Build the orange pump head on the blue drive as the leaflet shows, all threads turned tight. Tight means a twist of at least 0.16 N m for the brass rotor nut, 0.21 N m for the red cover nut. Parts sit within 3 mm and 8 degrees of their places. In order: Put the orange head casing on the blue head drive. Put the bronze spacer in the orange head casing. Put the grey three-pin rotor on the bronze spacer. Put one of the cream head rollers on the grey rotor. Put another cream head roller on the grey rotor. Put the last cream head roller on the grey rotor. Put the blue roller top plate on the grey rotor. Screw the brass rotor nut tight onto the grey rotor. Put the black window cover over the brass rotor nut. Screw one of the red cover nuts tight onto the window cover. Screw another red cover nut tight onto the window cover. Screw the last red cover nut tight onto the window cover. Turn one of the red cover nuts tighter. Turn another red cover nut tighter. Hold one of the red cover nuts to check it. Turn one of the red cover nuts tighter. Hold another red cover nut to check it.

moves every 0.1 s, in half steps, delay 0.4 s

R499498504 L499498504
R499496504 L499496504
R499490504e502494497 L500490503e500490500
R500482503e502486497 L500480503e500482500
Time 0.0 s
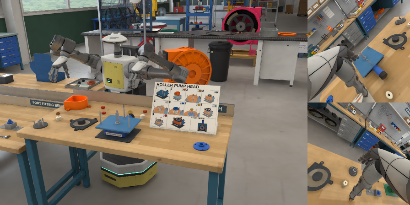C520 R347622693500600500443500418104t509490633i525612635m507613635r489613631e315588787 L471629675500600500557500582104t509510633i525388635m506387635r489387631e546630734

R500474503e504478495 L499474504e500474500
R498468503e502472497 L499468504e500468500
R498462503e502466497 L500460503e500460500
R499456504e504462495 L499454504e498454499
R499448504e505458496 L499448504e498450499
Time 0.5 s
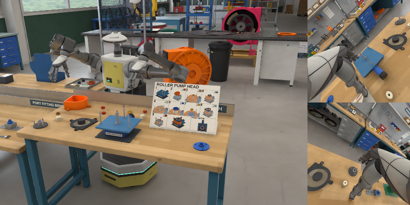C520 R347620693500600500443500418104t509490633i525612635m507613635r489613631e315586787 L471627675500600500557500582104t509510633i525388635m506387635r489387631e546628733

R499448504e505458496 L500448503e498450499
R500454503e504460495 L500454503e498454499
R500456503e504460495 L498456503e498456499
R500458503e502460497 L498456503e500456500
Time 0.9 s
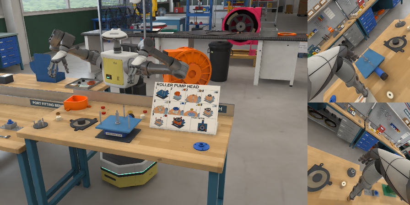C520 R346612693500600500443500418104t509490633i525612635m507613635r489613631e315579787 L471618676500600500557500582104t509510633i525388635m506387635r489387631e546620734

R499454504e502460497 L499452504e500454500
R499452504e502458497 L499452504e500454500
R498454503e502458497 L499454504e500454500
R498456503e502458497 L500454503e500454500
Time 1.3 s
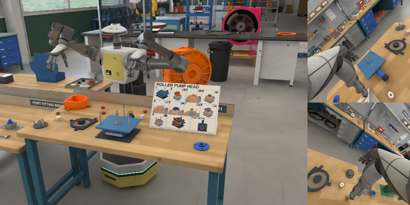C520 R347601693500600500443500418104t509490633i525612635m507613635r489613631e315569787 L471608675500600500557500582104t509510633i525388635m506387635r489387631e546609733

R499454504e504458495 L500454503e500454500
R499456504e504460495 L499456504e500456500
R499456504e504462495 L499456504e500456500
R499458504e504462495 L499456504e500456500
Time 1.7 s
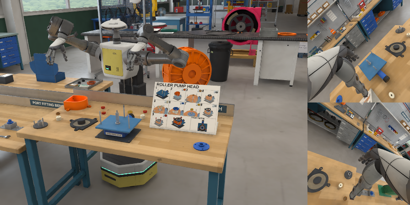C520 R346591693500600500443500418104t509490633i525612635m507613635r489613631e315559787 L470598676500600500557500582104t509510633i525388635m506387635r489387631e546600733

R500460503e504462495 L499458504e500458500
R500458503e504462495 L499458504e500458500
R499454504e504460495 L500454503e500454500
R499454504e502458497 L500454503e500454500
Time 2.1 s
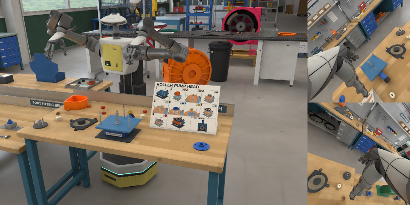C520 R346582693500600500443500418104t509490633i525612635m507613635r489613631e315549787 L471589675500600500557500582104t509510633i525388635m506387635r489387631e546590733

R499454504e502458497 L499454504e500454500
R499456504e504460495 L499456504e500454500
R499454504e504460495 L499454504e500454500
R499456504e504460495 L499454504e500456500
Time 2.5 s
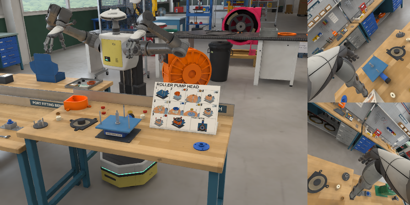C520 R347573693500600500443500418104t509490633i525612635m507613635r489613631e315540787 L471579675500600500557500582104t509510633i525388635m506387635r489387631e546581733

R499456504e504460495 L499454504e500454500
R499458504e504460495 L499456504e500456500
R499456504e504460495 L499456504e500456500
R499454504e504460495 L499454504e500454500
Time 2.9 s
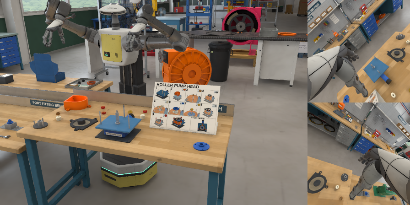C520 R346563693500600500443500418104t509490633i525612635m507613635r489613631e315530787 L471570675500600500557500582104t509510633i525388635m507387635r489387631e546571733

R499454504e504460495 L499454504e500452500
R499458504e504460495 L499456504e500456500
R499464504e501464496 L499462504e500462500
R499470504e501470496 L499472504e502468501
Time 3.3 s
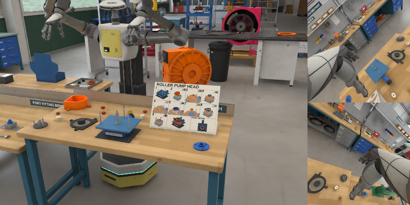C520 R347554693500600500443500418104t509490633i525612635m507613635r489613631e315521787 L471560675500600500557500582104t509510633i525388635m506387635r489387631e546562733

R499480504e504480495 L499480504e502476501
R499488504e504490495 L499486504
R499492504
hold
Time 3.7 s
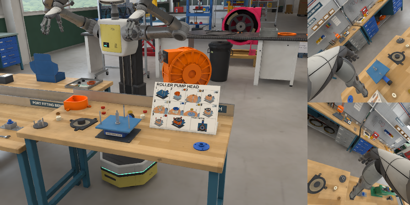C520 R346545693500600500443500418104t509490633i525612635m507613635r489613631e315512787 L471551675500600500557500582104t509510633i525388635m506387635r489387631e546553733

hold
hold
B500501498
B500506489
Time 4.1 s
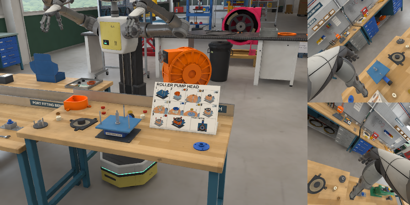C520 R346542693500600500443500418104t509490633i525612635m507613635r489613631e314508787 L470549675500600500557500582104t509510633i525388635m506387635r489387631e546550734

B501514473
L502498501 B502522457
B503529445
B503533438
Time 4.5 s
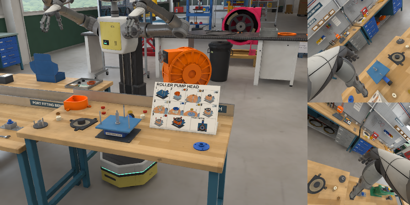C520 R346542693500600500443500418104t509490633i525612635m507613635r489613631e314508787 L470549675500600500558500582104t509510633i525388635m506387635r489387631e546550733

B503534434
B503534435
B503531441
B503525450
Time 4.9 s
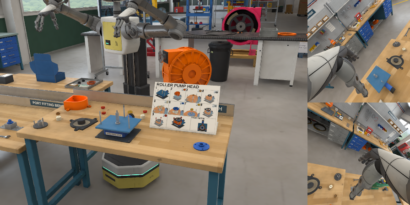C520 R334542699500600500432500427104t509490633i525612635m507613635r489613631e316508795 L454549664500600500568500573104t509510633i525388635m506387635r489387631e539550714

B502518464
B500510480
hold
hold
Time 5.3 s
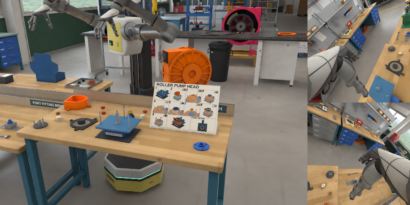C520 R320542710500600500419500441104t509490633i525612635m507613635r489613631e320508809 L432549653500600500581500559104t509510633i525388635m507387635r489387631e524549685

hold
hold
hold
hold
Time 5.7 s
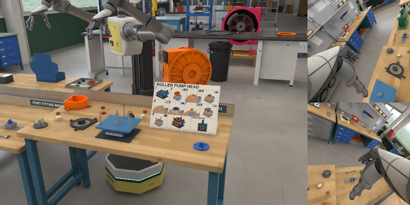C520 R316542714500600500416500445104t509490633i525612635m507613635r489613631e322508814 L425549651500600500584500554104t509510633i525388635m506387635r489387631e517549676

hold
hold
hold
hold
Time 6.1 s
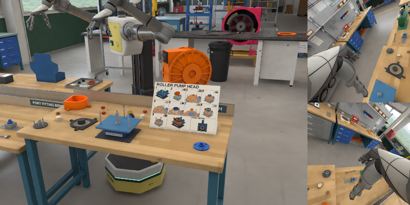C520 R316542714500600500416500445104t509490633i525612635m507613635r489613631e323508813 L425549651500600500584500554104t509510633i525388635m506387635r489387631e517550676

L492510514499506502500t500497501i500503501m500503500r500504500
L483524522498514503500t501493501i500507501m500507500r500507500
L473538533498522503500t501491500i500510500m500510500r500509500
L467548541498530506500t502490500i500510499m500511500r500510500
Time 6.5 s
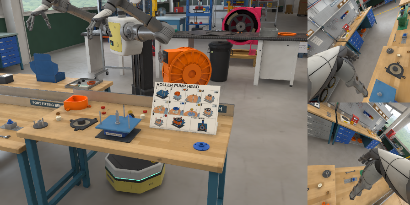C520 R317542714500600500416500445104t509490633i525612635m507613635r489613631e322508813 L425549651500600500584500554104t509510633i525388635m506387635r489387631e517550676

L463552547497534508500t502491499i500509499m500510500r500510500
L462556551497534508500t502491500i500509500m500510500r500510500
L460558550498534509500t502490500i500510500m500510500r500510500
L459560552500536510500t502490500i500510500m500511500r500511500
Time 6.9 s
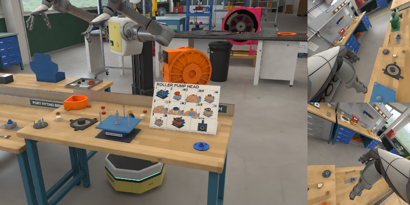C520 R317542714500600500416500445104t509490633i525612635m507613635r489613631e323508813 L420555656498600499590502543088t510501634i525398636m506396635r489396631e517553676

L460560550501536508500t502489500i500510500m500511500r500511500
L459560549500536507500t502490500i500510500m500511500r500511500
L459560549500536510500t501491500i500510500m500507500r500507500
L459560549500536510500t501493500i500505500m500505500r500505500
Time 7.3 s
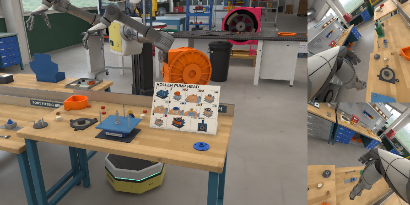C520 R317542714500600500416500445104t509490633i525612635m507613635r489613631e322508813 L411568666492600498598508518063t512489634i525410635m506410635r489409631e516562676

L459560549501536508500t500498500i500504500m500504500r500504500
L459560549501536508500t500498500
L460560547503534510500t500498500i500502500m500501500
L460562547504534508500t501489498i500506499m500503499
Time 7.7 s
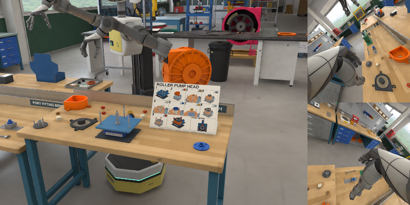C520 R316542714500600500416500445104t509490633i525612635m507613635r489613631e323508813 L402582677486599501599514491038t514477634i525423635m506422635r489421631e514570675

L460562547504536508500t500499500i500500501m501500500
L458560546504536508500i500498500m500499500
L458558546504534508500
L459560549504534508500
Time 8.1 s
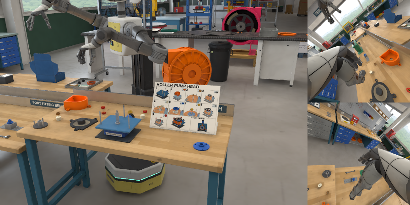C520 R316542714500600500416500445104t509490633i525612635m507613635r489613631e323508813 L392596687481598507592520465032t515473634i525426635m506425635r489425631e507580674

L459560549505536506500
L458560546505536506500
L459560545505534506500
L459560545505534506500
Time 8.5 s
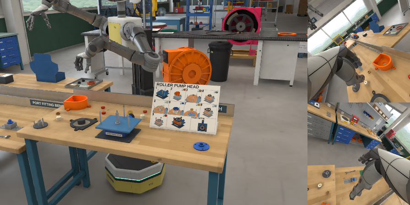C520 R316542714500600500416500445104t509490633i525612635m507613635r489613631e323508813 L383610697479597515578526443031t515473634i525425635m506425635r489425631e496591673

L458560546505534504500
L458560546505534504500
L458560546506534505500
L458562546508534503500
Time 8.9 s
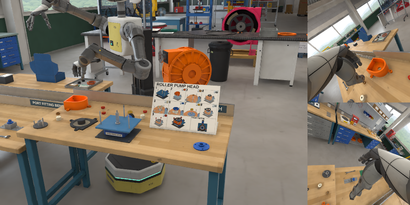C520 R316542714500600500416500445104t509490633i525612635m507613635r489613631e323508813 L373624707481595526558532425032t515473634i525425635m506425635r489425631e482603675

L459562545506536502500
L459562545506536502500
L457562545506534502500
L457562545506534502500
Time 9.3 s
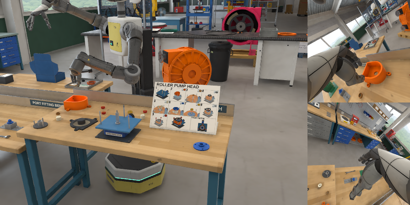C520 R316542714500600500416500445104t509490633i525612635m507613635r489613631e323508813 L364638717486593535535538414032t515473634i525425635m506425635r489425631e465612679

L459564545506534502500
L462564541504534501500
L465560537503530500500
L473552530503526500500
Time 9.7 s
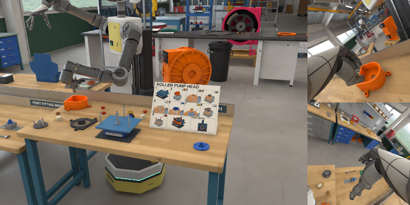C520 R316542714500600500416500445104t509490633i525612635m507613635r489613631e323508813 L355652727495590543510544411032t515473634i525425635m506425635r489425631e445618686

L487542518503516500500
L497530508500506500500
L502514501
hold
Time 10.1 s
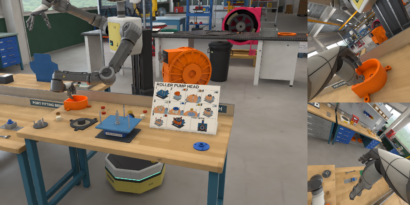C520 R316542714500600500416500445104t509490633i525612635m507613635r489613631e323508813 L347666736507588548488548413032t515473634i525425635m506425635r489425631e424618697

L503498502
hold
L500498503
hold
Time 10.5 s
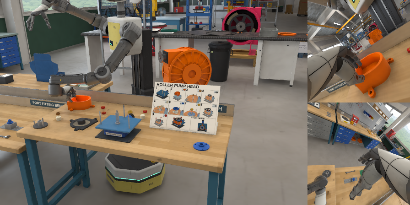C520 R316542714500600500416500445104t509490633i525612635m507613635r489613631e323508813 L346672737509587548483549415032t515473634i525425635m506425635r489425631e416618702

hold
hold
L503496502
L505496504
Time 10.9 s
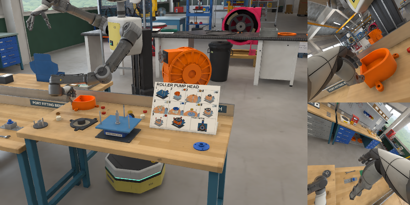C520 R316542714500600500416500445104t509490633i525612635m507613635r489613631e323508813 L346672737509587548483549414032t515473634i525425635m506425635r489425631e416618702

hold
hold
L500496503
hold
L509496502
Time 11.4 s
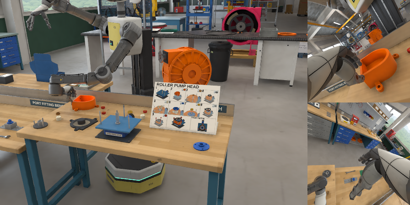C520 R316542714500600500416500445104t509490633i525612635m507613635r489613631e323508813 L346672737509587548483549414032t515473634i525425635m506425635r489425631e417618702

L523492502
L540488503
L555486503500498500500
L559486504
L555490503500498500500
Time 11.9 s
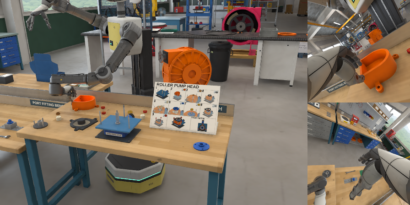C520 R316542714500600500416500445104t509490633i525612635m507613635r489613631e323508813 L347672737509587548483549414032t515473634i525425635m506425635r489425631e417618702

L540500503
L520512503
L505516504
hold
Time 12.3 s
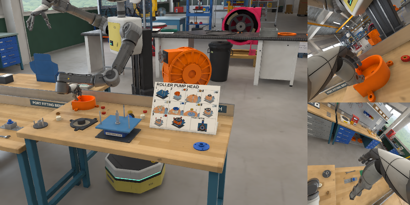C520 R317542714500600500416500445104t509490633i525612635m507613635r489613631e323508813 L358669737508588547484548414032t515473634i525425635m506425635r489425631e430622697

hold
L502498501
hold
hold
